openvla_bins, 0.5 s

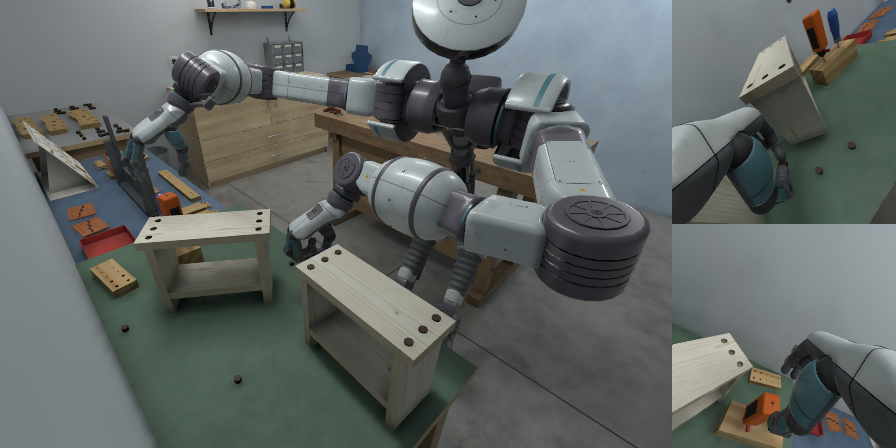R -436 -128 867, -9 83 55, -84 24 -49, 70, tips 21 13 153, 30 103 155, 6 103 155. L -66 92 869, 0 85 52, 92 -21 33, 2, tips 24 -41 133, 27 -71 136, 9 -55 81. Base. Camera 646, 0 -85 -53

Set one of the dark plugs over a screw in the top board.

128 128 128 128 128 128 150 128 128 128 128 128 128 128 128 128 106 45 84 129 148 142 0 128 128 128 128 128 128 128 128 128 128 128 128
